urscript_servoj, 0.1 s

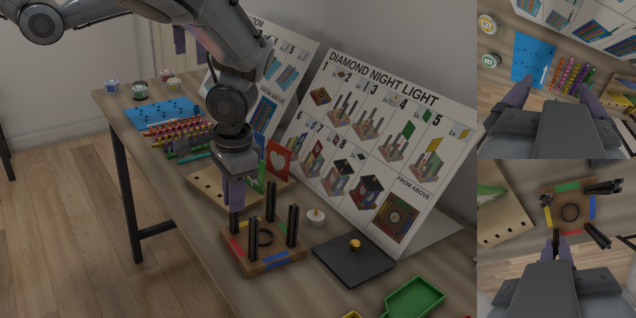R joints 80 72 -116 107 -56 -13 135, 359 -419 97, 1 0 -100, -23 -97 0, 13. L joints 36 -11 -16 71 2 -108 18, 591 57 203, 0 0 -100, 0 -100 0, 94. Torso joints 615. Base. Camera -36 -915 592, 53 65 -54, 77 -63 0
servoj([1.4036, 1.2561, -2.0324, 1.8640, -0.9789, -0.2240, 2.3589]) # right
rq_move(219) # right
servoj([0.6238, -0.1939, -0.2772, 1.2443, 0.0294, -1.8936, 0.3086]) # left
rq_move(0) # left
set_torso([0.615])
set_base([0.000, 0.000, 0.0000])

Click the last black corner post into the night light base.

servoj([1.4018, 1.2547, -2.0331, 1.8616, -0.9764, -0.2241, 2.3579]) # right
rq_move(110) # right
